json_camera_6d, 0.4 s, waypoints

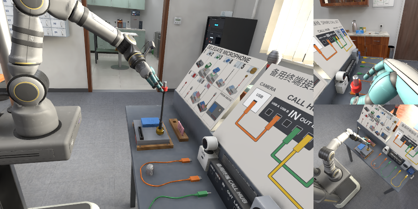R 14 -64 680, 65 69 32, 1 42 -91, 29, tips 13 10 105, 13 68 106, 5 36 62. Base. Camera 1266, 8 -90 -42
{"arm": {"position": [0.014, -0.064, 0.680], "rotation": [0.762, -0.591, -0.265, 0.006, 0.416, -0.909], "gripper": 0.029, "thumb": [0.013, 0.010, 0.105], "index": [0.013, 0.068, 0.106], "middle": [0.005, 0.036, 0.062]}, "base": [0.000, 0.000, 0.000]}

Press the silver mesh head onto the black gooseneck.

{"arm": {"position": [-0.037, 0.004, 0.651], "rotation": [0.764, -0.538, -0.356, -0.141, 0.400, -0.906], "gripper": 0.029, "thumb": [0.013, 0.010, 0.105], "index": [0.013, 0.068, 0.106], "middle": [0.005, 0.036, 0.061]}, "base": [0.000, 0.000, 0.000]}
